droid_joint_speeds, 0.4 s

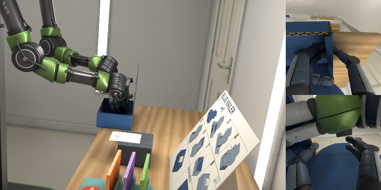R joints -14 14 68 50 -70 -85, 543 110 122, 8 100 -1, -2 1 100, 70, tips 0 -47 146, 12 39 147, -12 39 147. L joints -27 6 84 -47 -102 -66, 494 124 25, 17 12 -98, 1 99 12, 5, tips 0 2 145, 12 -22 144, -12 -19 146. Torso joints 697. Base. Camera 722 -1307 503, -7 96 -27, 99 10 9

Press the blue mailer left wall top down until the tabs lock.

[0.34, -0.10, 0.25, -0.01, -0.35, -0.12, 0.30, 0.000, 0.031, 0.006, 0.000, 0.000, 0.000, 0.000, 0.000, 0.000, 0.00, 0.00, 0.00, 0.00, 0.00, 0.00, 1.00, 0.000, 0.000, 0.000, 0.000, 0.000, 0.000, 0.000, 0.000, 0.000, 0.001, 0.000, 0.000, 0.000]
